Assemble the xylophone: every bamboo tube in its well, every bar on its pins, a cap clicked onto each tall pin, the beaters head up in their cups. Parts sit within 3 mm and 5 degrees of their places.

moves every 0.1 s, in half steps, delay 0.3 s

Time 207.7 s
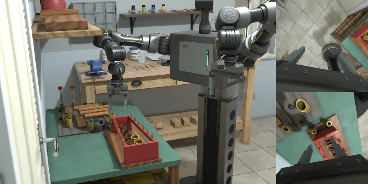C517 R468649660500600491600501504062e446560719 L580597542500600500428500570110e637519566

R467534587507500501500
R475532565504500500500
R483528542504500500500
R491522521e501506508
R497518508
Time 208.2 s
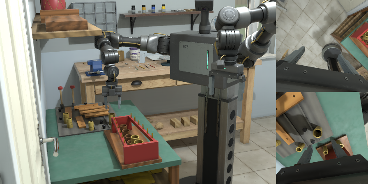C517 R458657685499600498600501504062e444566740 L580597542500600500428500570110e637519566

R500510500
hold
hold
hold
R501502497500502500500
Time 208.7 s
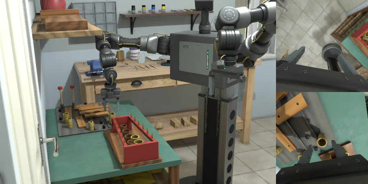C517 R456662690499600500600501504062e444568744 L580597542500600500428500570110e637519566

R500506496
R498526496
R499544498
R500554500
R498548501
R501530502
